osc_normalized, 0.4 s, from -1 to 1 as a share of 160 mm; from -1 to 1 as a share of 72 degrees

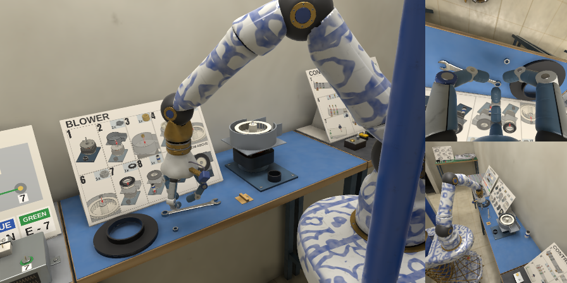R 336 396 890, 5 6 -100, 9 99 7, 26, tips 0 -21 133, 18 10 132, -18 10 132. Base. Camera -359 518 1351, 88 -28 -39, -33 -94 -7

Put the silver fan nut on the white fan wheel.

[-0.090, 0.136, -0.205, -0.042, 0.034, 0.040, 0.63, 0.000, 0.000, 0.000, 0.000, 0.000, 0.000, 0.000, 0.000, 0.000, 0.000, 0.000, 0.000]
